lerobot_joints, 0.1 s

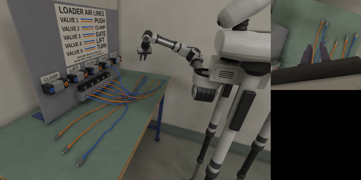R joints 80 106 -72 91 80 -96 65, 730 -362 214, 28 -40 -87, -82 -57 0, 22. Torso joints 559. Base. Camera 304 758 503, 36 -82 -44, -91 -41 2
{"j1.pos": 80.3, "j2.pos": 106.4, "j3.pos": -71.8, "j4.pos": 90.6, "j5.pos": 79.7, "j6.pos": -96.0, "j7.pos": 65.2, "grip.pos": 20, "t1.pos": 558.6, "forward.pos": 0.0, "left.pos": 0.0, "turn_left.pos": 0.0}

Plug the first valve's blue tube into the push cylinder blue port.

{"j1.pos": 81.2, "j2.pos": 104.2, "j3.pos": -76.1, "j4.pos": 92.1, "j5.pos": 75.7, "j6.pos": -96.1, "j7.pos": 74.1, "grip.pos": 20, "t1.pos": 558.6, "forward.pos": -0.1, "left.pos": 0.0, "turn_left.pos": 0.0}
